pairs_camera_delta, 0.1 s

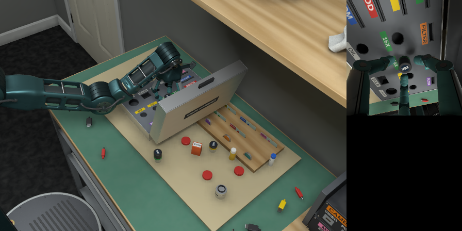R -19 -75 1358, -5 73 68, -14 67 -73, 45, tips 0 -31 152, 27 15 152, -27 15 152. Base. Camera 1900, 1 -67 -75

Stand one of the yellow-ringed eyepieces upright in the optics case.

position x=+1 y=-19 z=-10 rotation rx=+0.7 ry=+0.2 rz=-0.8 thumb thumb_x=+0 thumb_y=+1 thumb_z=+0 index index_x=+1 index_y=+0 index_z=+0 middle middle_x=-1 middle_y=+0 middle_z=+0 | base forward=+0 left=+0 turn_left=+0.0
